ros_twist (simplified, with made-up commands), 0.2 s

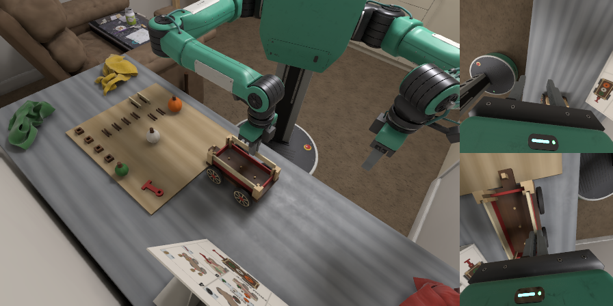R 610 -24 116, 0 0 -100, -93 36 0, 4. L 620 265 230, 1 -2 -100, 93 -37 1, 46. Camera 1125 46 724, -61 -17 -78, -34 94 6

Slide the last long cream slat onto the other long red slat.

right_twist: {linear: {x: -0.001, y: 0.001, z: -0.084}, angular: {x: 0.00, y: 0.00, z: 0.00}}
right_gripper: {position: 0.000}
left_twist: {linear: {x: 0.000, y: 0.000, z: 0.000}, angular: {x: 0.00, y: 0.00, z: 0.00}}
left_gripper: {position: 0.046}
